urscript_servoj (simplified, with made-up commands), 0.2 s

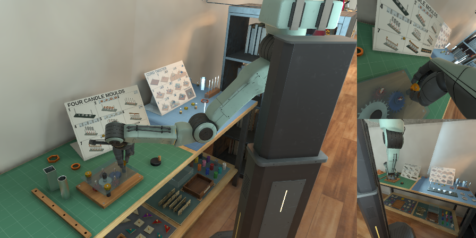R joints -96 37 62 -37 -108 99, 144 607 77, 0 0 -100, 98 -22 0, 20, tips 20 37 148, 32 76 150, 8 76 150, -13 52 67. Torso joints 730. Base. Camera -835 509 821, 87 -13 -47, -14 -99 3
servoj([-1.6697, 0.6453, 1.0795, -0.6460, -1.8843, 1.7356])
rq_move(212)
set_thumb([0.020, 0.037, 0.148])
set_index([0.032, 0.076, 0.150])
set_middle([0.008, 0.076, 0.150])
set_ring([-0.013, 0.052, 0.067])
set_torso([0.730])
set_base([0.000, 0.000, 0.0000])

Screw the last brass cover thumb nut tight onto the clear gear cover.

servoj([-1.6720, 0.5622, 1.2274, -0.6633, -1.8066, 1.5227])
set_thumb([0.020, 0.036, 0.148])
set_index([0.031, 0.074, 0.150])
set_middle([0.008, 0.075, 0.149])
set_ring([-0.013, 0.051, 0.067])
set_base([0.000, 0.000, 0.0001])
